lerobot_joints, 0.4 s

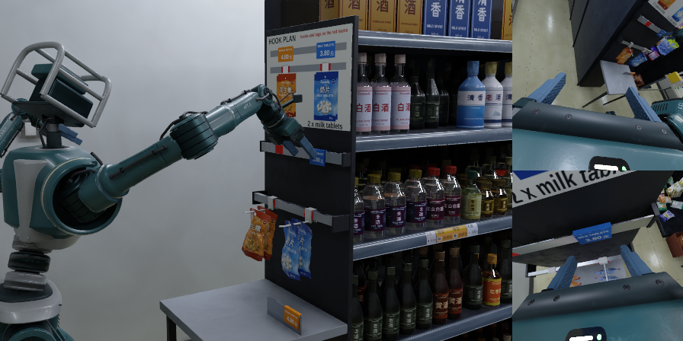R joints 129 42 -109 78 91 -67 -143, 639 -271 477, 70 0 -72, 1 -100 0, 80. L joints 107 133 -53 112 -39 91 -11, 184 466 484, 76 -43 -49, -32 -90 29, 110. Torso joints 387. Base. Camera -232 -1504 649, 50 85 -15, 86 -50 0
{"right_j1.pos": 128.8, "right_j2.pos": 41.7, "right_j3.pos": -109.4, "right_j4.pos": 78.1, "right_j5.pos": 90.9, "right_j6.pos": -66.6, "right_j7.pos": -143.4, "right_grip.pos": 73, "left_j1.pos": 107.3, "left_j2.pos": 133.1, "left_j3.pos": -53.4, "left_j4.pos": 111.9, "left_j5.pos": -39.4, "left_j6.pos": 91.0, "left_j7.pos": -10.6, "left_grip.pos": 100, "t1.pos": 387.2, "forward.pos": 0.0, "left.pos": 0.0, "turn_left.pos": 0.0}

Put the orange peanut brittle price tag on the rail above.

{"right_j1.pos": 129.2, "right_j2.pos": 53.3, "right_j3.pos": -115.0, "right_j4.pos": 100.9, "right_j5.pos": 81.1, "right_j6.pos": -62.2, "right_j7.pos": -130.0, "right_grip.pos": 73, "left_j1.pos": 107.3, "left_j2.pos": 133.2, "left_j3.pos": -53.4, "left_j4.pos": 112.0, "left_j5.pos": -39.4, "left_j6.pos": 91.0, "left_j7.pos": -10.6, "left_grip.pos": 100, "t1.pos": 387.7, "forward.pos": -0.1, "left.pos": -0.1, "turn_left.pos": 0.0}
